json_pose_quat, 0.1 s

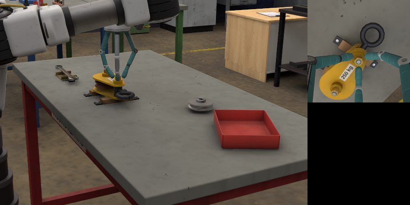R 430 130 91, 0 0 -100, -97 -23 0, 27, tips 0 -20 199, 18 11 199, -17 10 199. Base. Camera 35 -1388 516, 31 90 -31, 95 -32 1
{"arm": {"position": [0.430, 0.130, 0.091], "rotation": [0.000, 0.784, -0.621, 0.000], "gripper": 0.027, "thumb": [0.000, -0.020, 0.199], "index": [0.018, 0.011, 0.199], "middle": [-0.017, 0.010, 0.199]}, "base": [0.000, 0.000, 0.000]}

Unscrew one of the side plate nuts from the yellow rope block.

{"arm": {"position": [0.430, 0.131, 0.092], "rotation": [0.000, 0.557, -0.831, -0.001], "index": [0.017, 0.010, 0.199], "middle": [-0.017, 0.009, 0.199]}}
